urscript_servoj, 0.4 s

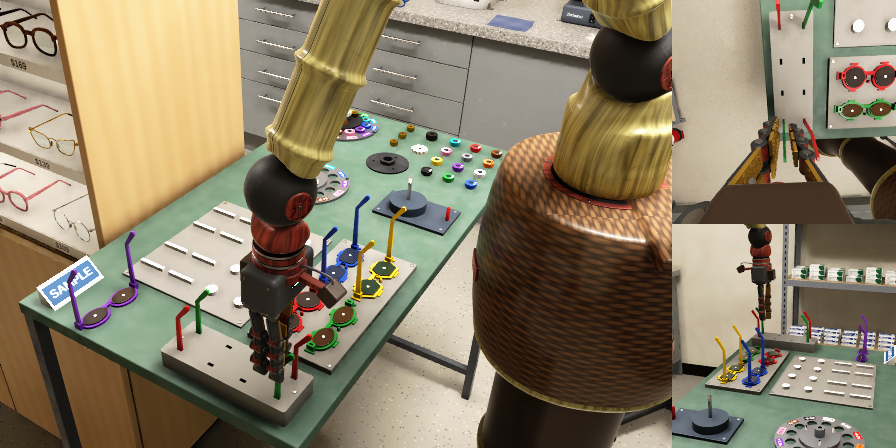R joints -32 31 26 99 -8 23 65, 499 277 94, 5 -4 -100, -42 -91 1, 15. Torso joints 418. Base. Camera 378 920 754, 6 -83 -55, -100 -9 3
servoj([-0.5613, 0.5433, 0.4522, 1.7289, -0.1451, 0.3940, 1.1300])
rq_move(226)
set_torso([0.418])
set_base([0.000, 0.000, 0.0000])

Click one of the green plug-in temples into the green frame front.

servoj([-0.5609, 0.5463, 0.4535, 1.7270, -0.1461, 0.3917, 1.1302])
rq_move(255)
set_base([0.000, 0.000, 0.0002])
